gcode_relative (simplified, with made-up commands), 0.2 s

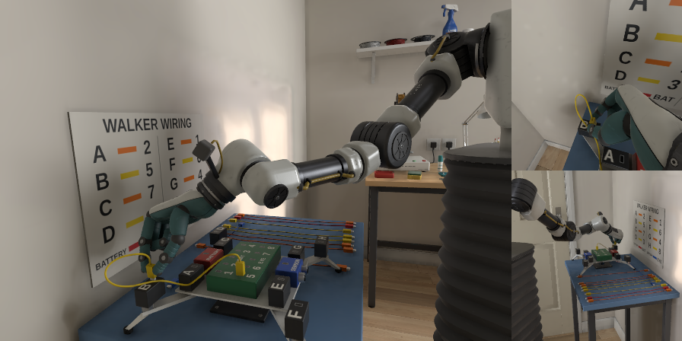R 748 -320 103, 51 24 -83, 49 -87 5, 1, tips 16 35 124, 17 57 126, 6 46 63, -10 43 56, -22 42 51. Base. Camera 881 144 324, -59 -79 -16, -80 60 -4

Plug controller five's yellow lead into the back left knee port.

G91 G1 X-0.6 Y-0.9 Z0.3 A0.0 B0.0 C0.0 S0.0
